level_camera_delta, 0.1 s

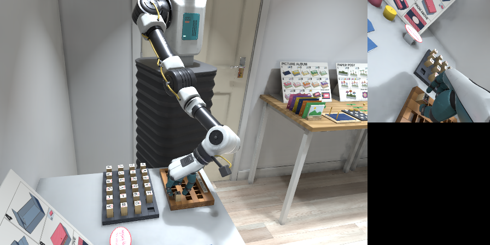R 21 542 667, -9 98 16, -97 -4 -26, 16, tips 16 25 124, 15 69 125, 7 44 67, -10 40 61, -22 40 54. Base. Camera 578, 3 41 91, 100 -7 0

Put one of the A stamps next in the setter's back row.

R500500500500500500499t499500500i500499500m500500506r500500501l501500504 B500500500
